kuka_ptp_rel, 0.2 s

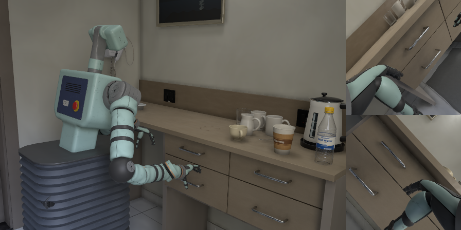R joints -19 32 -6 115 -24 -12 57, 395 -320 661, 56 4 -83, 83 6 56, 81, tips 13 -10 103, 18 89 104, 3 90 105. L joints 34 17 -55 130 40 -129 104, 368 0 758, 3 -6 -100, -99 15 -4, 81, tips 13 10 103, 18 -89 104, 3 -90 105. Torso joints 163. Base. Camera -674 -1306 1259, 67 71 -20, 73 -69 2

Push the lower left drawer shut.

R: PTP_REL {A1 -2.90, A2 6.46, A3 -1.29, A4 5.95, A5 6.02, A6 -6.64, A7 2.15}
